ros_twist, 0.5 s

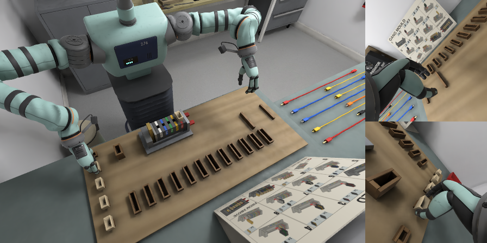R 506 -311 42, 0 0 -100, 100 1 0, 19, tips 13 17 104, 13 60 105, 5 36 56. L 509 299 166, -1 0 -100, -100 0 1, 35, tips 12 -16 104, 18 -63 106, 4 -64 106. Camera 864 -145 646, -53 26 -81, 45 89 -1

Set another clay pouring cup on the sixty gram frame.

right_twist: {linear: {x: 0.000, y: 0.000, z: 0.040}, angular: {x: 0.00, y: 0.00, z: 0.00}}
right_gripper: {position: 0.004}
right_thumb: {thumb_x: 0.000, thumb_y: 0.000, thumb_z: 0.000}
right_index: {index_x: 0.000, index_y: 0.000, index_z: 0.000}
right_middle: {middle_x: 0.000, middle_y: 0.002, middle_z: -0.006}
left_twist: {linear: {x: 0.000, y: 0.000, z: 0.000}, angular: {x: 0.00, y: 0.00, z: 0.00}}
left_gripper: {position: 0.036}
left_thumb: {thumb_x: 0.000, thumb_y: 0.000, thumb_z: 0.000}
left_index: {index_x: 0.000, index_y: 0.000, index_z: 0.000}
left_middle: {middle_x: 0.000, middle_y: 0.000, middle_z: 0.000}
